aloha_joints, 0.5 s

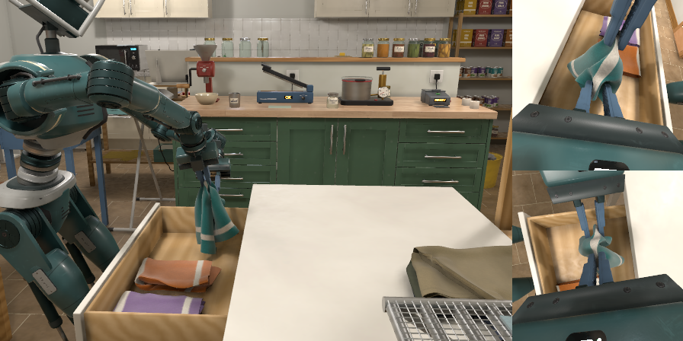R joints 103 30 -119 107 -86 40 -22, 453 -34 902, 14 40 -90, 98 4 17, 6. L joints 42 35 -57 94 89 -56 -53, 460 23 843, 4 -77 -64, -100 -3 -3, 20. Torso joints 388. Base. Camera 664 -1319 1312, -5 96 -28, 100 5 0
[0.734, 0.607, -1.003, 1.643, 1.554, -0.975, -0.922, 0.19, 1.794, 0.532, -2.082, 1.859, -1.505, 0.701, -0.376, 0.06, 0.388, 0.000, 0.000, 0.000]

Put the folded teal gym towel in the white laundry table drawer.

[0.734, 0.601, -1.006, 1.638, 1.549, -0.972, -0.921, 0.19, 1.793, 0.533, -2.080, 1.858, -1.501, 0.702, -0.379, 0.05, 0.388, 0.000, 0.000, 0.000]
